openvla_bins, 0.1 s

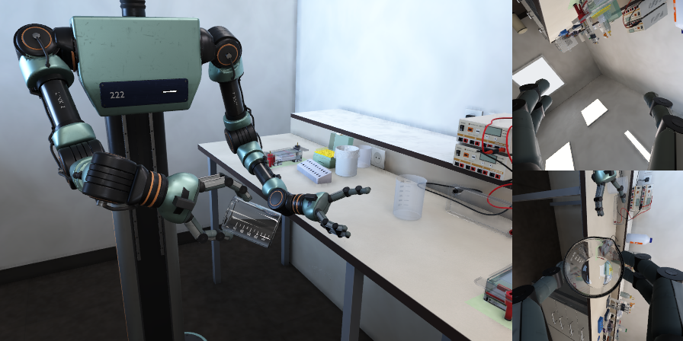R -41 79 763, 82 29 50, 36 -93 -6, 63, tips 0 -45 146, 12 35 147, -12 36 147. L 249 101 1030, 72 3 -69, 51 -70 50, 121, tips 0 70 146, 12 -68 147, -12 -68 146. Camera 1468, -1 -95 -31

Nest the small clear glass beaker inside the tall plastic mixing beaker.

127 127 129 128 128 128 98 128 128 128 128 128 128 128 128 128 138 125 143 124 117 134 245 128 128 128 128 128 128 128 128 128
